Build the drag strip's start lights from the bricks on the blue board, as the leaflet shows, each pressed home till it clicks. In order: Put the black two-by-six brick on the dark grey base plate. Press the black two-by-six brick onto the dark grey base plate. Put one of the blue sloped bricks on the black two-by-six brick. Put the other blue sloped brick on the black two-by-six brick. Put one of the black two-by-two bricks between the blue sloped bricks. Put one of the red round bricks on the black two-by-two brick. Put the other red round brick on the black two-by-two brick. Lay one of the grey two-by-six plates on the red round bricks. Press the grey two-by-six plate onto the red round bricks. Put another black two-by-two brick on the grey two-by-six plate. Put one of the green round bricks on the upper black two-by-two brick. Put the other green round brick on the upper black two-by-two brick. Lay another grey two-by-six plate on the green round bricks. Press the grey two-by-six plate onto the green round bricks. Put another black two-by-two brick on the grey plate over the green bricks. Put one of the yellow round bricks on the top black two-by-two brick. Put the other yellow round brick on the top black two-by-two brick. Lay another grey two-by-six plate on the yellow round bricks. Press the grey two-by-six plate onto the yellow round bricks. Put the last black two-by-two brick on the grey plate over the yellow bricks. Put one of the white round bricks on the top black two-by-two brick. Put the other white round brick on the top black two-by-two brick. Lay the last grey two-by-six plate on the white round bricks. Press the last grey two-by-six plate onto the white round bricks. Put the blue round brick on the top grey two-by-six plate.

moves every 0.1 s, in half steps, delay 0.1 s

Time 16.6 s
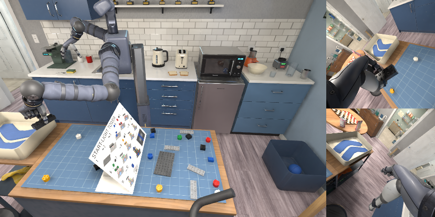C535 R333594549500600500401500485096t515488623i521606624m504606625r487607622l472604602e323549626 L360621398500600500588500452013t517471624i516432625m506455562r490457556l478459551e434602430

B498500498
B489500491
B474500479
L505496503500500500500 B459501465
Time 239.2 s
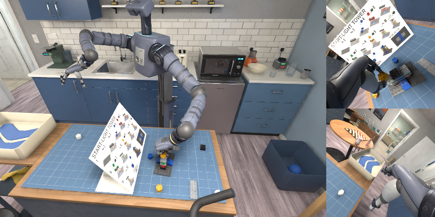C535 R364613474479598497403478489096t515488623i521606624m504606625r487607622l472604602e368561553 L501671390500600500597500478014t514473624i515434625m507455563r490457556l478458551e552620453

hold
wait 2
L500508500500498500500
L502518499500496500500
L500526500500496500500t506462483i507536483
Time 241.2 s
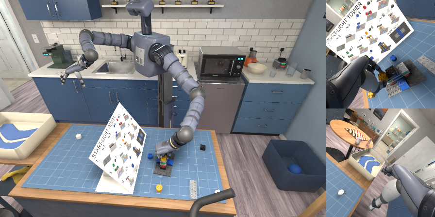C535 R364613475479598497403478489096t515488623i521606624m504606625r487607622l472604602e368561553 L501679390500600500598500480014t515473624i515434625m507455563r490457556l478458551e551623454

L500528497
L500524497
Lt504463484i507537482
L502514499
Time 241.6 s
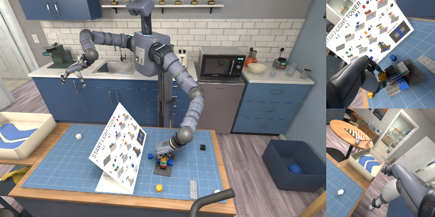C535 R364613476479598497403478489096t515488623i521606624m504606625r487607622l472604602e368561553 L501680390499600499598500480014t515473624i515434625m507455563r490457556l478458551e550623454

L501504502t503471489i505529488
L501504502t501490498i501510498
L500504500t500501500i500499500
Lt500502500i500498500
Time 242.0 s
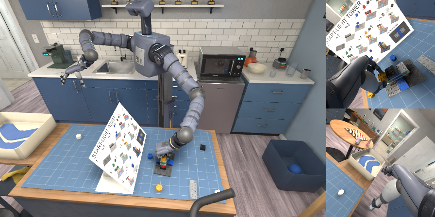C535 R364613474479598497403479489096t515488623i521606624m504606625r487607622l472604602e368561553 L501679390500600500598500480015t515475624i515433625m507455563r490457556l478458551e551623455

Lt501502500i501497500
Lt501503500i501496500
Lt501507500i501492500m500501505r500501502l501502502
Lt500506500i500495500m500501506r500502506l501503504
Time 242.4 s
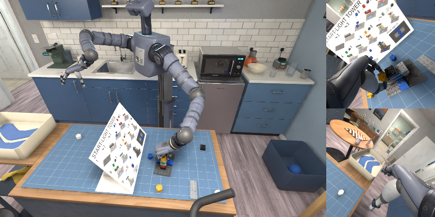C535 R364613474479598497403479489096t515488623i521606624m504606625r487607622l472604602e368561553 L501680390500600500598500480021t515478624i516429625m507455563r490457556l478458551e551623455

L501498502t500503500m500500506r500501504l500501504
Lm500500506r500501503l500501503
Lm499501505r500500502
Ll500500502
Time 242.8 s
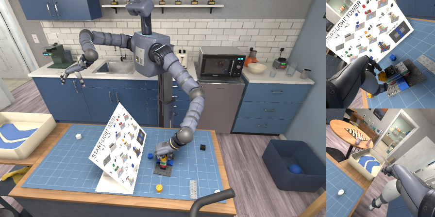C535 R364613475479598497403478489096t515488623i521606624m504606625r487607622l472604602e368561553 L501680390500600500598500480027t515482624i515425625m507456571r490459561l478460555e551623455

Lm500500502r500500502l500500502
Lr500500502
Lr500500502l501500502
L500496500t500502500i500497500r500500502
L500482500
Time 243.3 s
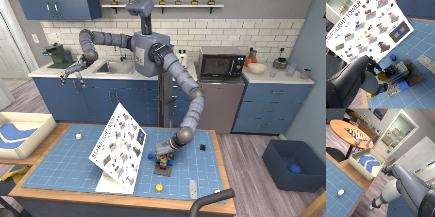C535 R364613474479598497403478489096t515488623i521606624m504606625r487607622l472604602e368561553 L501680390500600500598500480026t515482624i515425625m506456574r490459564l478461558e551623455

L500466500500498500500r500501501l500500501
L498454494500490500500
L496454483500476500500e513482500
L494476467500454500500
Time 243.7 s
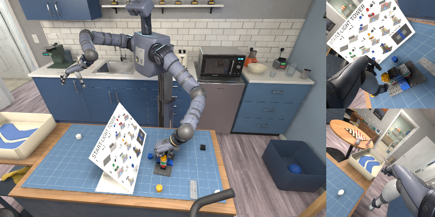C535 R364613474479598497403479489096t515488623i521606624m504606625r487607622l472604602e368561553 L501673390500600500599500483030t515484624i515422625m506456574r490460566l479461559e553621455

L491502451500434500500
L488520440500418500500
L487526433500410500500
L486528432497408500500
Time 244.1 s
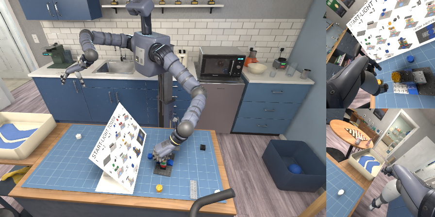C535 R364613475479598497403478489096t515488623i521606624m504606625r487607622l472604602e368561553 L499672380500600500596500528030t515484624i515422625m506456574r490460566l479461559e553622456

L486528432497408500500
L485532437498414501500
L488538443498424501500
L491548461497446500500
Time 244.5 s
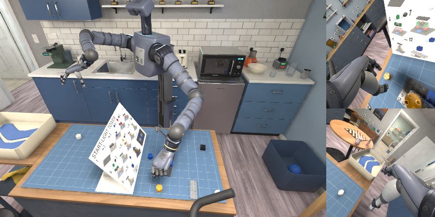C535 R364613475479598497403478489096t515488623i521606624m504606625r487607622l472604602e368561553 L496678366500600501558499582030t515484624i515422625m506456574r490460566l479461559e548625454

L494552479499470498500
L497538493499486498500
hold
L501500502
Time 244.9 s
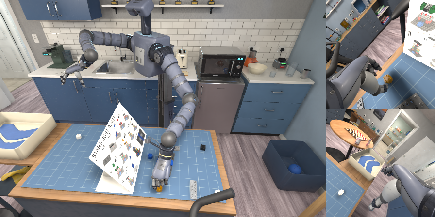C535 R364613474479598498403478489096t515488623i521606624m504606625r487607622l472604602e368561553 L495688360500600500533500594030t515484624i515422625m506456574r490460566l479461559e540631453

hold
hold
hold
hold
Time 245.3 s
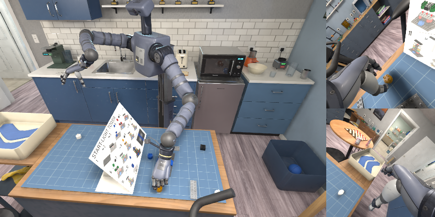C535 R364613474479598497403478489096t515488623i521606624m504606625r487607622l472604602e368561553 L495688360500600500533500594030t515484624i515422625m506456574r490460566l479461559e540631453

hold
hold
L504520499
L506542498t500497500i500504500
L503548497t500491499i500508499m500500499
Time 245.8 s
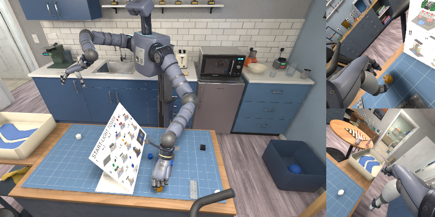C535 R364613475479598497403478489096t515488623i521606624m504606625r487607622l472604602e368561553 L495690360500600500533500594030t515484624i515422625m506456574r490460566l479461559e540631453

L499540498t500497500i500503500m499500500
L500524500t500497500i500504500
Lt500498501i500503501m500500501
hold
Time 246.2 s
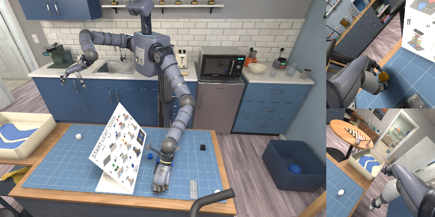C535 R364613474479598498403479489096t515488623i521606624m504606625r487607622l472604602e368561553 L495698359500600500533500594022t515479624i516427625m506456574r490460566l479461559e536634453

Lt500496500i500505500
Lt500495500i500506500
Lt500495500i500506500
Lt501487497i501514496m500500499r500500499l500500499
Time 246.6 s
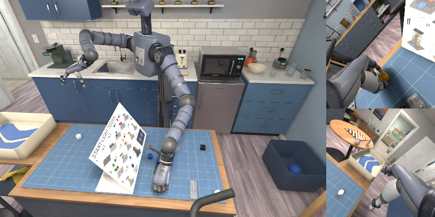C535 R364613475479598497403478489096t515488623i521606624m504606625r487607622l472604602e368561553 L496698359500600500533500594017t515476625i516432626m506456574r490460566l479461559e536634453

Lt503472490i504527489m500500497r500500497l500500497
Lt504461483i506537482l501500497
Lm500500497r500500497
Lt504461483i506537482m500500497r500500497l501499498
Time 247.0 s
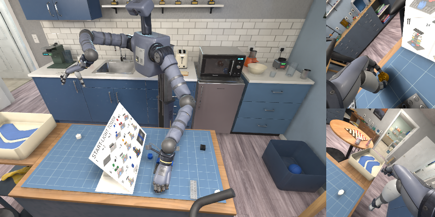C535 R364613474479598497403479489096t515488623i521606624m504606625r487607622l472604602e368561553 L496698359500600500533500594014t515474624i516434625m506456572r490460563l479461557e536634453

Lm500500497l500500498
Lm500500497r500500497l500500498
Lm500500497r500500497l500500498
L500498500
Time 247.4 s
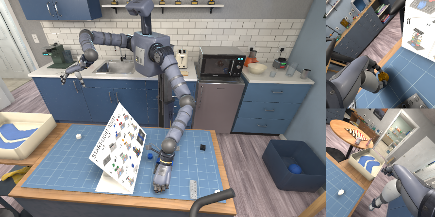C535 R364613474479598497403479489096t515488623i521606624m504606625r487607622l472604602e368561553 L496698359500600500533500594013t515473624i516434626m506456568r490460560l479460555e536634453

L500486500m500500497r500499498l500499498
L500468500
L500440503m500500497l500499498
L502416509500506500500m500499498r499499499
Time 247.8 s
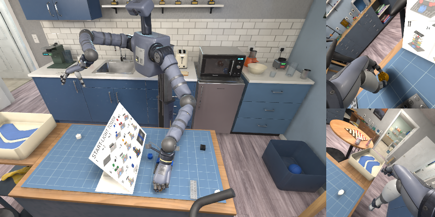C535 R364613474479598497403479489096t515488623i521606624m504606625r487607622l472604602e368561553 L496695359500600500533500594013t515473624i516434625m506456565r491460558l479459552e538633453

L506404521500518500500
L508406535500530500500
L509430552502546499500t505462483r500498499l500499500
L511458568502562499500
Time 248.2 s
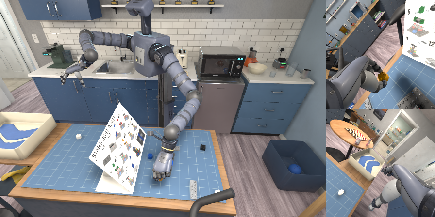C535 R364613474479598498403479489096t515488623i521606624m504606625r487607622l472604602e368561553 L496676363500600499544501590014t515473624i516434625m506455563r490459557l478459551e548625454

L517478584499576498500
L518486596496588495500e540500547
L519490603496592498500e532504543
L520490605500594500500
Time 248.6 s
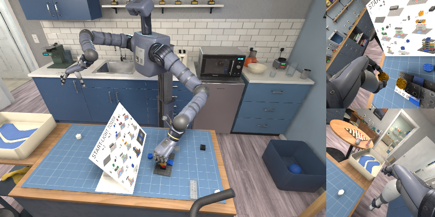C535 R364613474479598498403479489096t515488623i521606624m504606625r487607622l472604602e368561553 L500669381502600497584500554014t515473624i516434626m506455563r490457556l478458551e559622462

L521492599503588500500
L518498589508578501500
L512514562508558501500
L506526536506534501500
